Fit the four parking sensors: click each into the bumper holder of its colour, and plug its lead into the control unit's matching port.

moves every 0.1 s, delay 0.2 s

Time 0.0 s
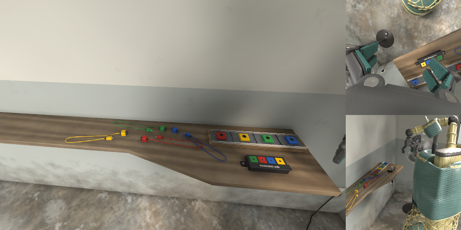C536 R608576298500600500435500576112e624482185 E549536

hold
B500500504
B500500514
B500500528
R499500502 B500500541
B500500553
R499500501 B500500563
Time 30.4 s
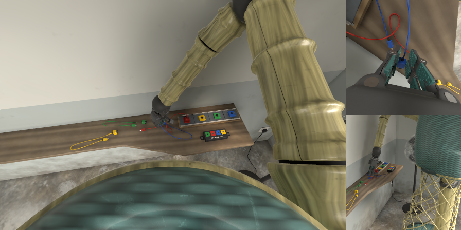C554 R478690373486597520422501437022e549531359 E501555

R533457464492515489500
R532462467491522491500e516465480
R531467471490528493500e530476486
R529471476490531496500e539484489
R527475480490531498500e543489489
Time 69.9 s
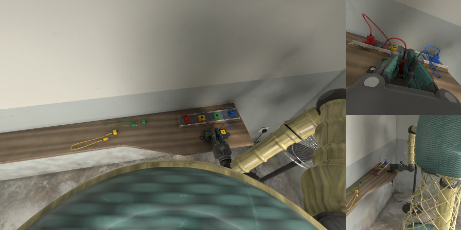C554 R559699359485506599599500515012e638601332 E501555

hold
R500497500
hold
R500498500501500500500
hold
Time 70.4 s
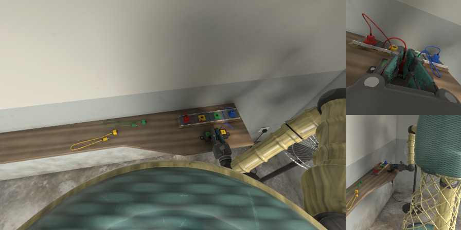C554 R559699359485507599599500515012e638601331 E501555

R500499500
R500500500501500499510
R500500500501500499508
hold
hold
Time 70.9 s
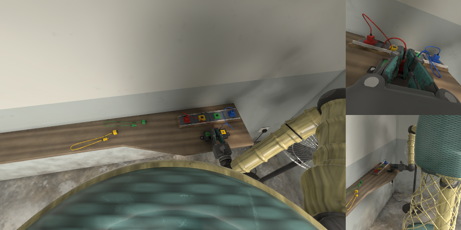C554 R559699359485507599599500515012e638601331 E501555

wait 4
R499500500
hold
hold
hold
R500496493
R501491487
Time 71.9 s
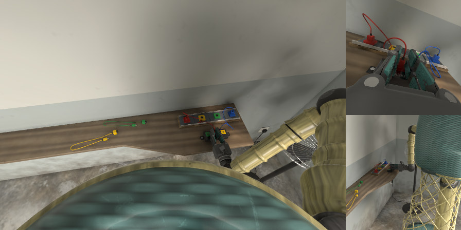C554 R559699359485506599599500515020e638601331 E501555

R501481492e506487498
R498469502499501500500e507475500
R492456510496504499500e508464501
R486447514492507498523
R478449516488512497500
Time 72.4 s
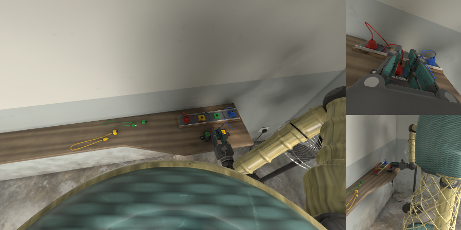C554 R559691356486507599599500514020e640596331 E501555

R472457516485515495500
R468466515483516494500
R465472514483516493500e464486530
R462478512483515492500
R458481511482513491500
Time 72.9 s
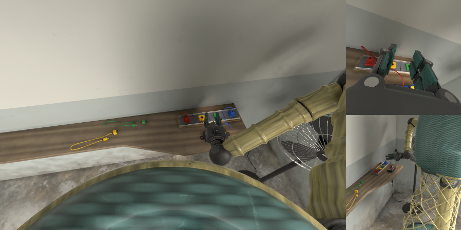C554 R548667365508530595600494493043e637579336 E501555

R451483511480512491500
R445486510478510492500
R441490509477507493500e439491529
R439492507477504495500
R437495505477499497500e429445522
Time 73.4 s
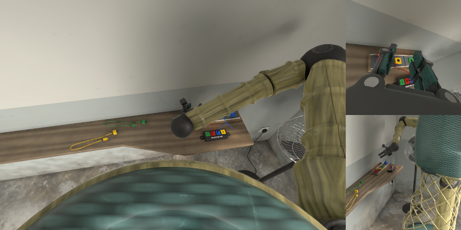C554 R523657371536557574593473476043e611576353 E501555

R439500502477494499500e433442515
R441500502478487501500
R446505500478480502500
R454503502480476503500
R455507500481474502500
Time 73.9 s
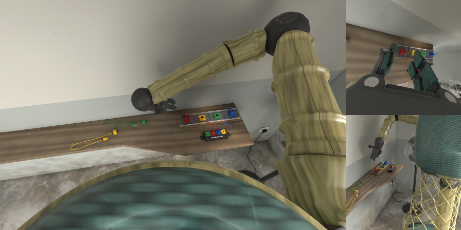C554 R491654374536581547592461497043e579558364 E501555

R454508499482474501500
R454509498482474500500
R456510497482474499500e476516504
R458512497482474497500e469520504
R457513497483474495500
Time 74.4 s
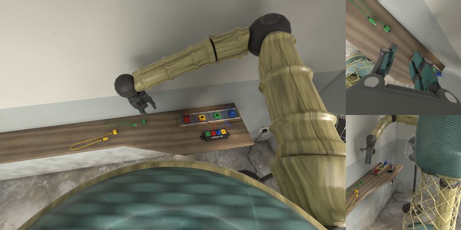C554 R465657374517595527581471550043e568561365 E501555

R455515496484474493500
R453516495485474491500
R453518495487473491500
R453521494490472493500e441531491
R452524493493471495500e444532488
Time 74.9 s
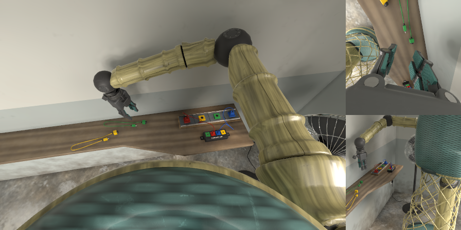C554 R440666372520598505545487588043e543572366 E501555

R453530493495470497500
R454534493496469500500
R458541493497472501500
R465548494499476501500
R477545496500484501500
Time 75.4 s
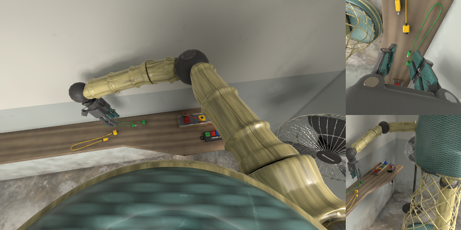C554 R417678369528596503497498600043e513586359 E501555

R489536499501492501500
R498521501
hold
hold
hold
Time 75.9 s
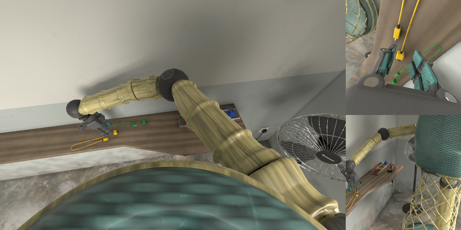C554 R403700366525596508467501594043e500598352 E501555

hold
hold
hold
R501500500
hold
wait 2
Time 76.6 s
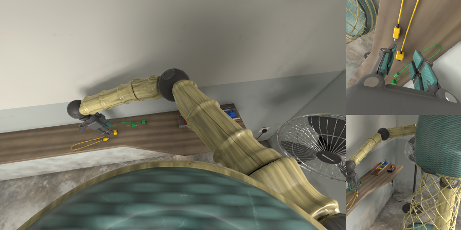C554 R404700366525597509467500594043e500597353 E501555

R503509497499501500494
R505517496499502500500
R504518497
R501513499
R500509499
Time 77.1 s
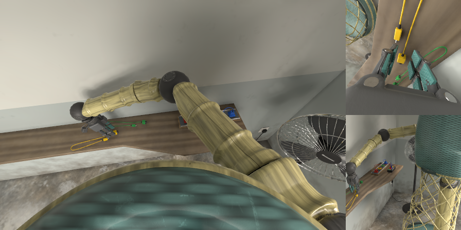C554 R405704365525597507469501595037e501600352 E501555

R500507499
hold
R500502500
hold
R500502500500500500490
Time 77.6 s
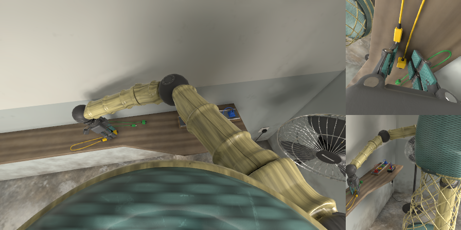C554 R405708365525597508469501595037e500602351 E501555

R500502500500500500490
R500502500500500500490
R500502500500500500490
R500502500500500500490
R500502500500500500490
R500502500500500500490
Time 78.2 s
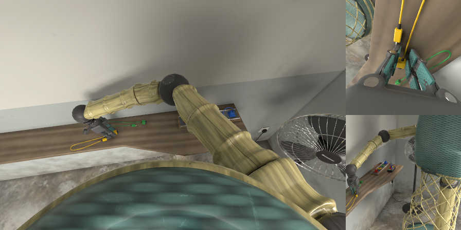C554 R405708365524597508469500595021e500602352 E501555

R500502500500500500490
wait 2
R504485501
R509467502500502500500
R516450502498506501500
R522442500496511502500
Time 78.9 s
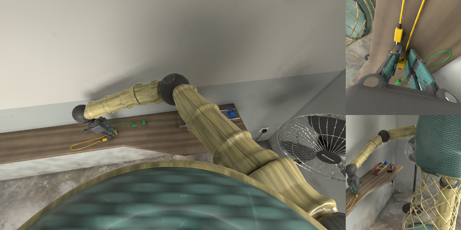C554 R406706365524597508469500595021e502601352 E501555

R527438500493518504500e546475520
R529440499492523506500e554481519
R533442499492526507500
R536444497493527509500
R540446496496527510500
